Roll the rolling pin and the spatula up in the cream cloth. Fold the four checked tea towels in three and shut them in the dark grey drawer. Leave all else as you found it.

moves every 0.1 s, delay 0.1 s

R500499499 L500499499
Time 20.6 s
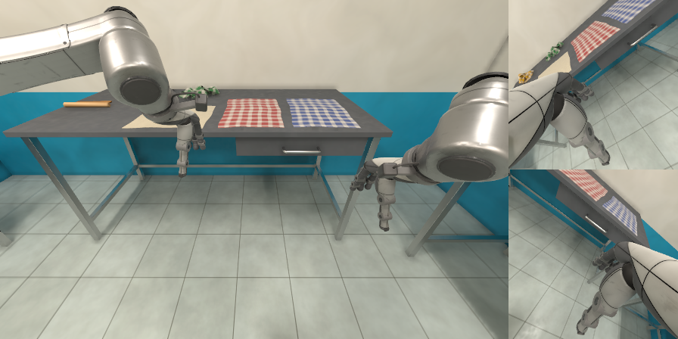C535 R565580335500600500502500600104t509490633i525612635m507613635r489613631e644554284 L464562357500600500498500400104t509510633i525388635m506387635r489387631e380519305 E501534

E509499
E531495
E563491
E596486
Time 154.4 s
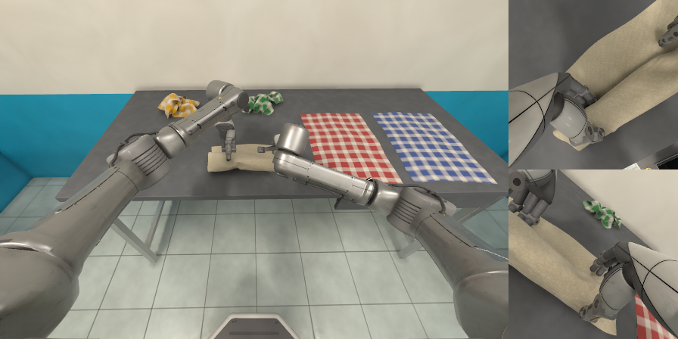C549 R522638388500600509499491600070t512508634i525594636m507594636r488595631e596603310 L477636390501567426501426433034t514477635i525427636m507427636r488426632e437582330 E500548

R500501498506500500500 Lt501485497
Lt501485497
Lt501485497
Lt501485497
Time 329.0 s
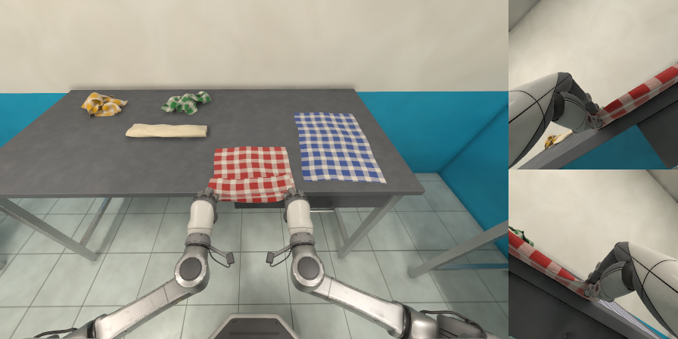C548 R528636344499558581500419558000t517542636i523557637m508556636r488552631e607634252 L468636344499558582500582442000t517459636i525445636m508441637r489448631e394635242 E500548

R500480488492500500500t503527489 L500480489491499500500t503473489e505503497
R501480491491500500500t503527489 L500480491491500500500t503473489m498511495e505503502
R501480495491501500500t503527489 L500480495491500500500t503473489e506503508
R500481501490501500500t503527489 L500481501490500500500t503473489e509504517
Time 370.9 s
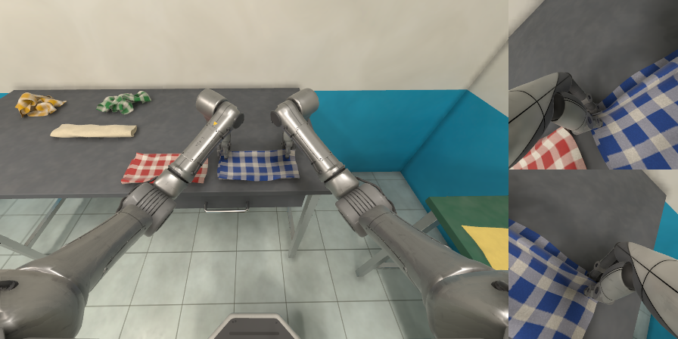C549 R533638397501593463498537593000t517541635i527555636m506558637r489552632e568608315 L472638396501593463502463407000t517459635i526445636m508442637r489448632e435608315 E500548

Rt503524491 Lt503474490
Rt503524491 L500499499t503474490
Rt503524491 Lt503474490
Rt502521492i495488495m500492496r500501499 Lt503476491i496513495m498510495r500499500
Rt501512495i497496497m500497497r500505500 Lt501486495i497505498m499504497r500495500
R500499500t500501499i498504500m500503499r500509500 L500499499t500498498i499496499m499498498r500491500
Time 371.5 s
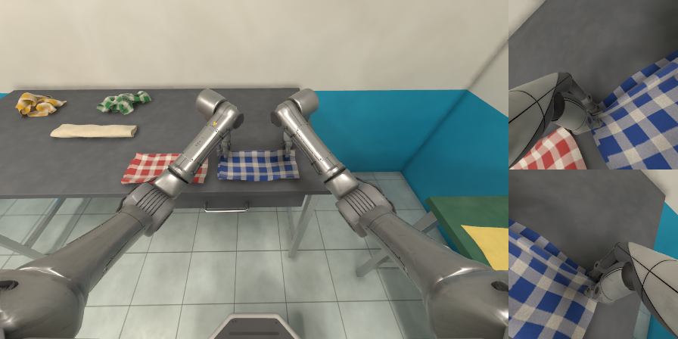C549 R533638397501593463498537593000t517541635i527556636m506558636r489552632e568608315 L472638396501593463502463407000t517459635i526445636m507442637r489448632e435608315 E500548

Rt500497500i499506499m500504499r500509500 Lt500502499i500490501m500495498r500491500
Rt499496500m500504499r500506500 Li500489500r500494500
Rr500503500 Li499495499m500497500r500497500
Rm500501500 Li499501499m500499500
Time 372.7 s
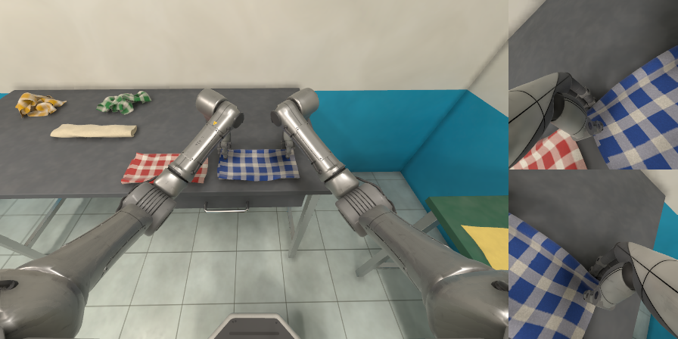C549 R533638397500593463498537593017t516534634i525567635m506567635r489568631e568608316 L472638397501593463502463407018t516467634i525432635m507433635r488432632e435607315 E500548

R500496501t499496500i500504500m500504500r500504500 L500496501t499503500i500496500m500496500r500496500
R500496501 L500496501i500497500r500497500
R500495501t499495500i500505500m500505500r500505500 L500495501t499505500i500495500m500495500r500495500
R500495501t500498500i500502500m500502500r500502500 L500495501t500502500i500498500m500498500r500498500
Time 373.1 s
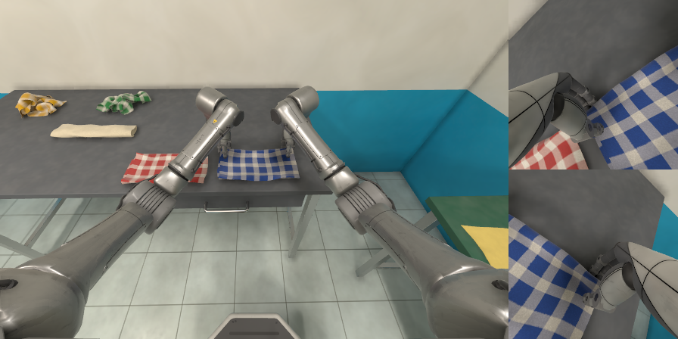C549 R533637398500593463498537593026t515530634i525572635m506572635r489572631e567606316 L472637397501593463502463407025t515470634i525428635m507428635r488428632e436606316 E500548

R500494502t499495500i500505500m500505500r500504500 L500494502t499505500i500496500m500496500r500496500
R500493503t500498500i500502500m500502500r500502500 L500493503t500502500i500498500m500498500r500498500
R500493504t499495500i500505500m500505500r500505500 L500493504t499505500i500495500m500495500r500495500
R500492503t500498500i500502500m500502500r500502500 L499493503t500502500i500498500m500498500r500498500
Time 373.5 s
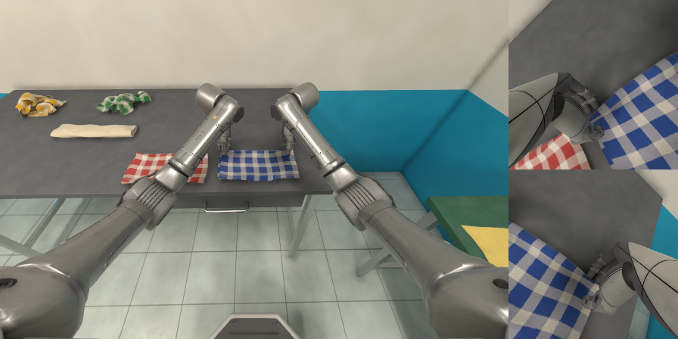C549 R532634400500593463498537593034t514526634i525576635m506576635r488577632e567605318 L472634399501593463502463407034t515474634i525424635m507424635r488424632e436605317 E500548

R500491502t499495500i500505500m500505500r500505500 L499492502t499505500i500496500m500496500r500496500
R500489500501500500500t500498500i500502500m500502500r500502500 L500488500501500500500t500502500i500499500m500499500r500499500
R500486498504500500500t499495500i500505500m500505500r500505500 L501484498504500500500t499505500i500496500m500496500r500496500
R500483496506500500500t500498500i500502500m500502500r500502500 L500481497506500501500t500502500i500498500m500498500r500498500
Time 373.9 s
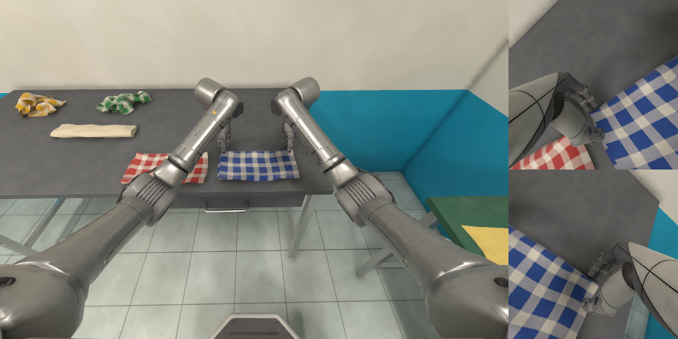C549 R533631401500593464498536593043t514521634i525581635m506581635r488581632e567603319 L472630400501593464502464407042t514478634i525421635m507421635r488420632e436603319 E500548

R500480495506500500500t499495500i500504500m500504500r500505500 L500480496506500501500t499504500i500495500m500495500r500495500
R500480495506500500500t500498500i500502500m500502500r500502500 L500480495506500500500t500501500i500498500m500498500r500498500
R500482495506500500500t499495500i500505500m500505500r500504500 L500483494506500500500t499504500i500496500m500496500r500496500
R501485491508500500500t500498500i500502500m500502500r500501500 L500487491508500500500t500502500i500499500m500499500r500499500
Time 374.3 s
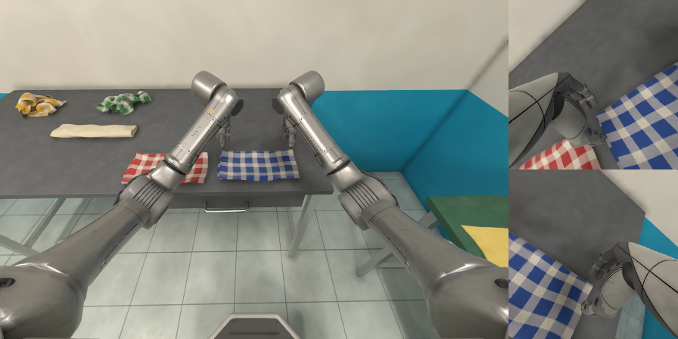C549 R533623400500596473498527596051t513517634i525585635m506585635r488585632e569604318 L472623399500596473502473404049t513481634i525416635m507416635r488416632e434604318 E500548

R502487485513500500500t499495500i500504500m500504500r500504500 L499492484513500500500t499505500i500496500m500496500r500496500
R504490477516500500500t500498500i500502500m500501500r500502500 L499494474516501500500t500502500i500498500m500498500r500498500
R507490467517500500500t499495500i500505500m500505500r500505500 L499495464517501500500t499504500i500495500m500496500r500495500
R510491459516500500500t500498500i500502500m500502500r500502500 L498496455516500500500t500502500i500498500m500498500r500498500
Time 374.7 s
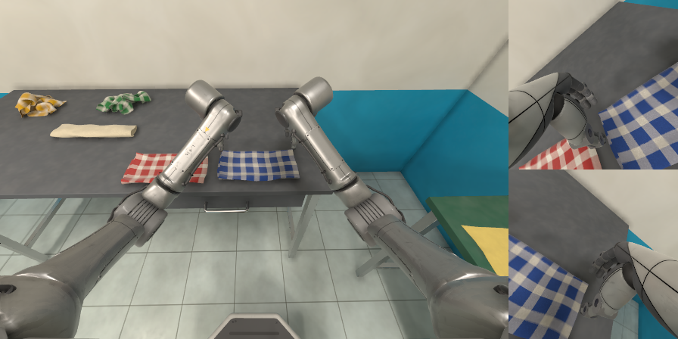C549 R534618393500600493498507600059t512513634i525589635m506589635r488589632e574612311 L472619392500600494502494400057t513485634i525413635m507413635r488412632e430612311 E500548

R511493454516500501500t499495499i500504500m500505500r500505500 L497497449516500500500t499504499i500496500m500496500r500496500e480531460
R512494452516500500500t500498499i500502500m500502500r500502500 L497498446516500501500i500498500m500498500r500498500e479529457
R512495450516500500500t499495500i500505500m500505500r500505500 L497499445516500501500t500503500i500497500m500497500r500497500e481527454
R513496452516500500500t500498500i500502500m500502500r500502500 L497500447516500500500t500502500e482525453
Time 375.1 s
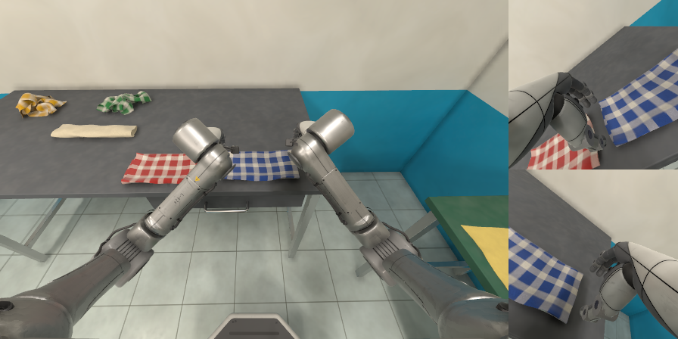C549 R539614375500598519499481598068t512509633i525593635m506593635r488593632e583625294 L471618371499598519502519402065t512490634i525409635m507409635r488408632e421626293 E500548

R512497456516499500500t499496500i500505500m500505500r500505500 L498501450516500500500e482521452
R510498462516499500500t500499500i500502500m500502500r500502500 L498501457516500500500t500501500i500499500m500498500r500499500
R507499469516500500500t499496500i500504500m500504500r500504500e516513450 L498501465516500500500
R504500479513500500500t499493500i500506500m500506500r500506500 L499501476512500501500
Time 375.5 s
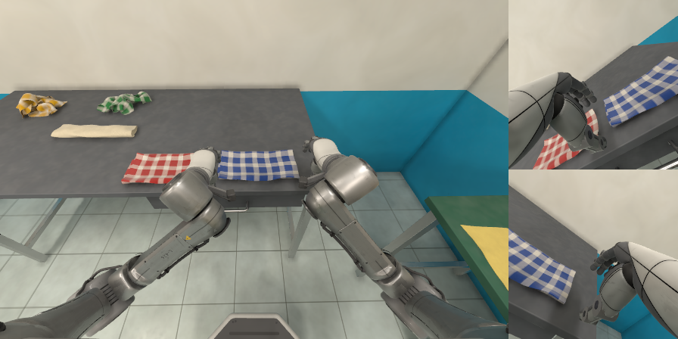C548 R544613359499590543498457590076t511505634i525597635m506597635r488598632e591635272 L470617353499590543502543410068t512491634i525407636m507407635r488407632e414636273 E500548

R501500490
L500501499501501500500
hold
L499500499500500500500
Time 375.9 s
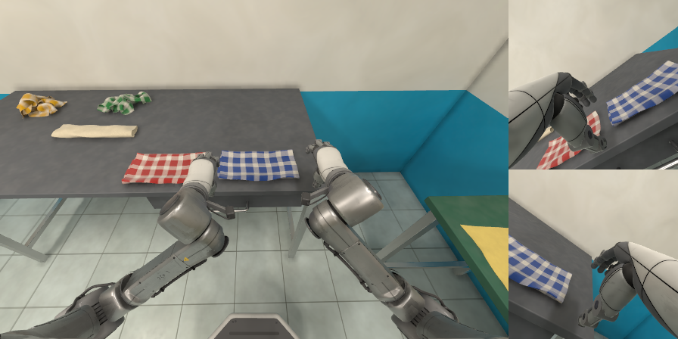C548 R545613356499586550498450586089t510498634i525603635m507603635r488604632e594637262 L470618350499586550501550414069t512492634i525407636m507406635r488406632e410638264 E500548

B496500500
B483499501
B467497502
B456496503
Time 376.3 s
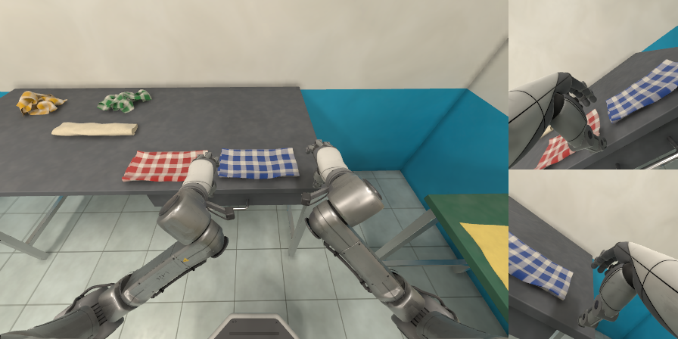C549 R545613355499587550498450587089t510498634i525603635m507603635r488604632e595637262 L470618348499587550501550413069t512492634i525407636m507406635r488406632e410637263 E500548

B452496503
B457496502
B469497502
B485499501
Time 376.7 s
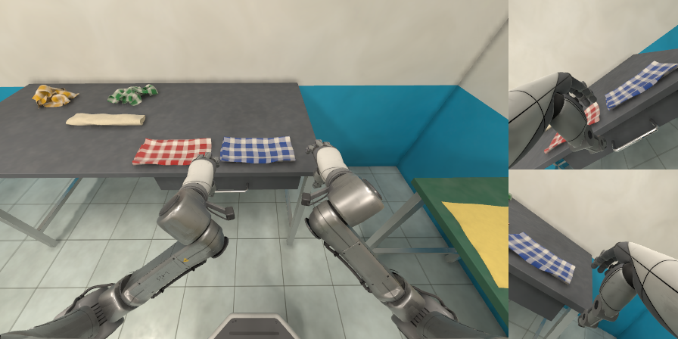C548 R545612356499586551498449586089t510498634i525603635m507603635r488604632e594637266 L470617350499586551501551414069t512492634i525407636m507406635r488406632e410638268 E500548

hold
hold
hold
hold
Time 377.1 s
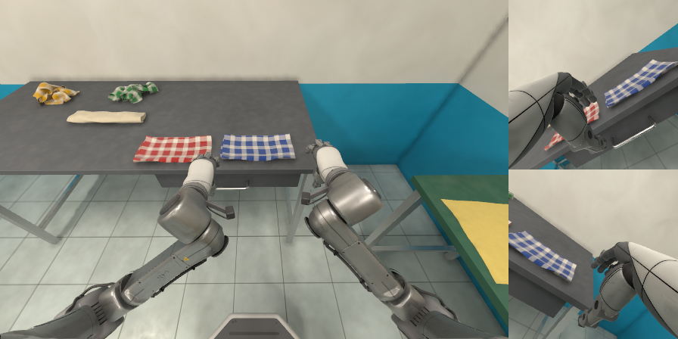C549 R545613356499587550498450587089t510498634i525603635m507603635r488604632e595637262 L470618350499587550501550413069t512492634i525407636m507406635r488406632e410638263 E500548

hold
hold
R500500500
hold
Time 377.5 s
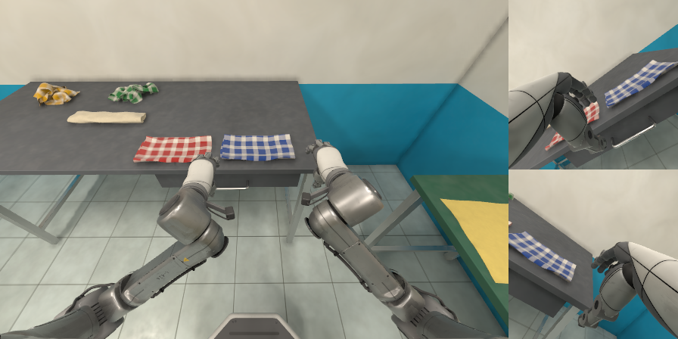C548 R545613356499587550498450587089t510498634i525603635m507603635r488604632e595637262 L470618350499586550501550414069t512492634i525407636m507406635r488406632e410638264 E500548

hold
L501510502505500500500t500498500i500501500m500501500r500501500
L503523505510500500500t501495500i500504500m500505500r500504500
L504535508512500500500t501495500i500505500e490504471
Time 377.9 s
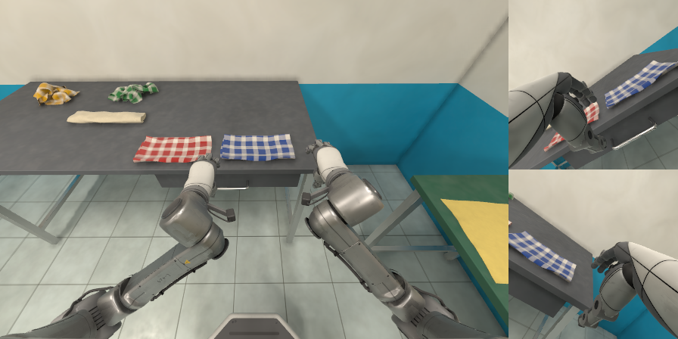C548 R545613356499587550498450587089t510498634i525603635m507603635r488604632e594637262 L470621351499584554501554416068t512491634i525407636m507407635r488407632e410638262 E500548

L506542511512500500500t501495500i500505500m500505500r500505500e493503473
L507547513512501500500t501496500i500505500m500505500r500505500e498503477
L507548513512501500500t501496500i500505500m500505500r500505500e502503483
L506547512512501499500t501496500i500505500m500505500r500505500e503503490
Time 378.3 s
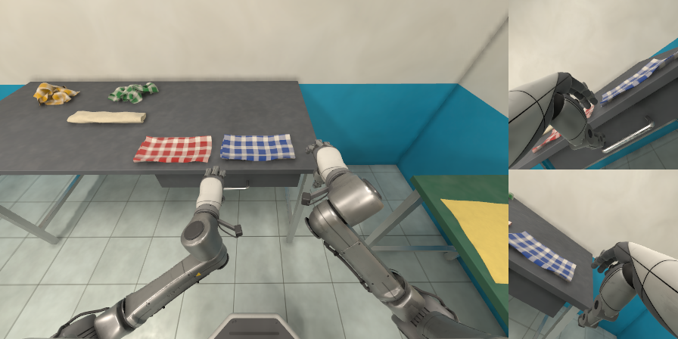C548 R545613356499587550498450587089t510498634i525603635m507603635r488604632e595637262 L472639356498573568501568427055t513484634i525414636m507414635r488413632e408640251 E500548

L506544511511501499500t501496500i500505500m500505500r500505500e504501499
L505537509511501500500t501496500i500505500m500505500r500506500
L503527507511501500500i500504500m500505500
L502514503507501499500t501497500
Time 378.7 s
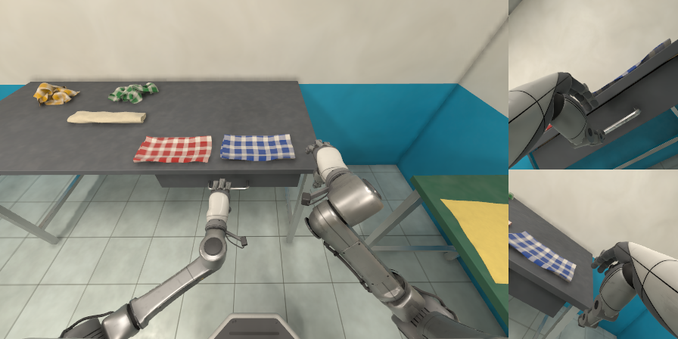C548 R545613356499587550498450587089t510498634i525603635m507603635r488604632e595637262 L475656362498560580500580440043t514480634i525421636m507420635r488420632e409641249 E500548

Lt500498500i500502500m499500500
L500499499t500491499i500506499m500502500
Lt500499500i500500499m500501500
L499500501t500497500i500501500m500502500
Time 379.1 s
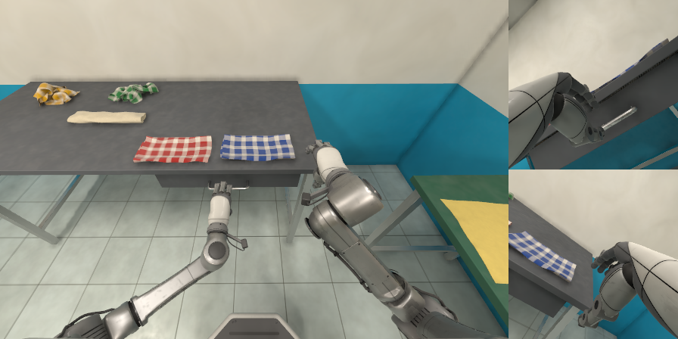C548 R545613356499587550498450587089t510498634i525603635m507603635r488604632e595637262 L475658362500557582501582443034t515474633i525425635m507423635r488422632e409640251 E500548

L499505509501500500500t500502501i500497501m500499500
L500511518502500500500t500502500m500499500r500501500
L500515525502500500500t500501500i500499500
L500517527502500500500m500501500
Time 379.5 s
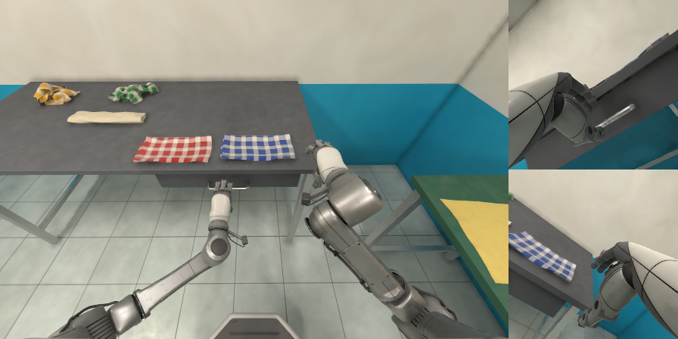C548 R545613356499587550498450587089t510498634i525603635m507603635r488604632e595637262 L475661368500555583501583445037t514476634i525423636m507423635r488422632e410640255 E500548

L500514523502500500500i500501500m500501500
L500509516502500500500
L500504508
hold
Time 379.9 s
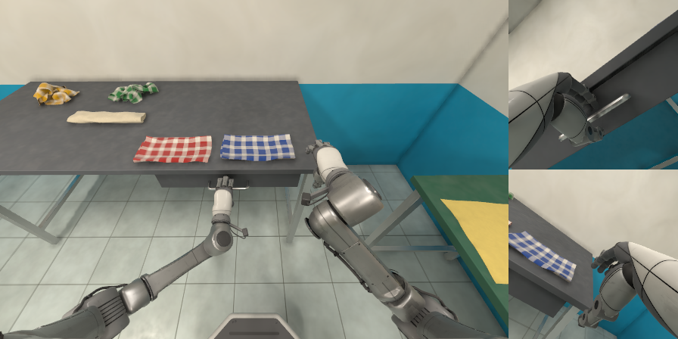C549 R545613356499587550498450587089t510498634i525603635m507603635r488604632e595637262 L475667377499553585501585447036t514475634i525424636m507423635r488422632e413639264 E500548

hold
Lt500499500i500502500m500501500r500503500
Lt501496500i500506500m500505500r500506500
Lr500506500
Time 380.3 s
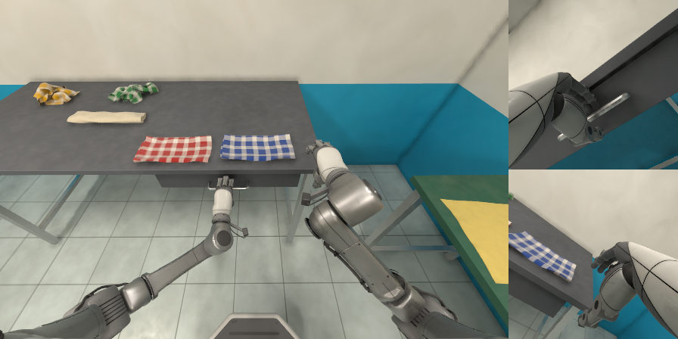C548 R545613356499587550498450587089t510498634i525603635m507603635r488604632e595637262 L475667377499553585501585447034t514475634i525425636m506424635r488424632e414639265 E500548

Lt501496500i500506500m500505500r500506500
Lt500497500i500506500m500505500r500506500
Lt500497500i500506500m500505500r500506500
Lt500497500i500506499m500505500r500506500
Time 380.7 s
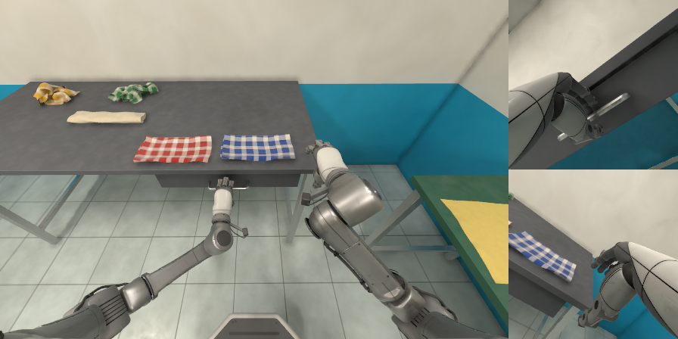C548 R545613356499587550498450587089t510498634i525603635m507603635r488604632e595637262 L475667377499553585501585447022t515470634i525433636m506431635r488432632e414639265 E500548

Lt501497500i500506499m500505500r500506500
Lt501496500i500505500m500505500r500506499
Li500504500m500505500r500506499
Lt501496500i500504500m500505500r500505500
